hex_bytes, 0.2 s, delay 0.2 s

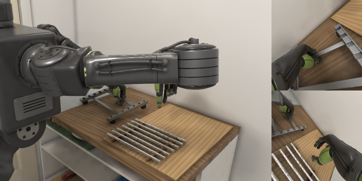R 113 400 900, 0 100 0, 32 0 95, 33, tips 15 23 124, 23 71 125, 6 71 125, -10 41 66, -21 39 60. L -63 511 1115, -1 100 0, -66 -1 -76, 0, tips 16 -56 120, 25 -54 124, 6 -44 118, -10 -43 56, -22 -42 51. Base. Camera 524, 1 37 93, 100 -4 0

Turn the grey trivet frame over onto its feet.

800800800800800800A8B8008008008008008008008008008008008008008008008008008008008008009D07F98EF8037F47887FE80872882880180F8417FE811831800800800
